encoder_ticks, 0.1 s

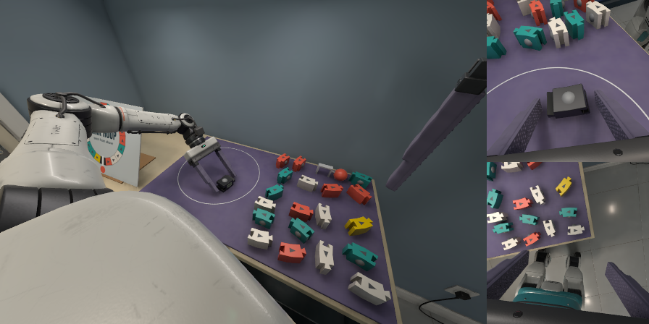R joints 135 18 -98 90 -47 97 -108, 371 -42 336, 0 0 -100, 0 -100 0, 128. L joints -42 94 16 84 -36 72 -107, 374 417 30, 9 -70 -71, -99 -13 0, 88. Torso joints 387. Base. Head 46 40. Camera 129 61 486, 53 55 -64, 72 -70 0
3589,2254,935,3072,1513,3152,815,128,1572,3112,2235,3000,1639,2863,827,88,387,0,0,2048,2570,2505

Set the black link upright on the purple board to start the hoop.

3589,2255,935,3073,1514,3152,816,128,1636,3076,2240,3048,1521,2869,923,88,387,0,0,2048,2570,2505
